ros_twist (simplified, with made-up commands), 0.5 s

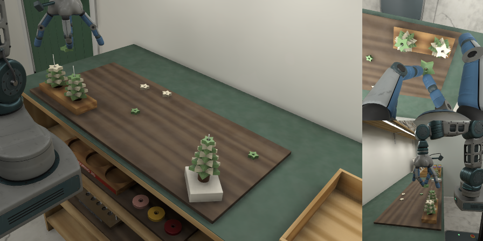R 380 275 208, 0 0 -100, 57 82 0, 6, tips 0 -12 157, 98 0 155, 0 13 158, -98 0 155. Base. Camera -202 -710 639, 64 54 -54, 67 -74 6

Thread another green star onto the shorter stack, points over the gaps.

twist: {linear: {x: -0.048, y: 0.089, z: -0.031}, angular: {x: 0.00, y: 0.01, z: -0.05}}
gripper: {position: 0.000}
thumb: {thumb_x: 0.000, thumb_y: 0.000, thumb_z: 0.000}
index: {index_x: 0.000, index_y: 0.000, index_z: 0.000}
middle: {middle_x: 0.000, middle_y: 0.000, middle_z: 0.000}
ring: {ring_x: 0.000, ring_y: 0.000, ring_z: 0.000}
cmd_vel: {linear: {x: 0.000, y: 0.000}, angular: {z: 0.000}}
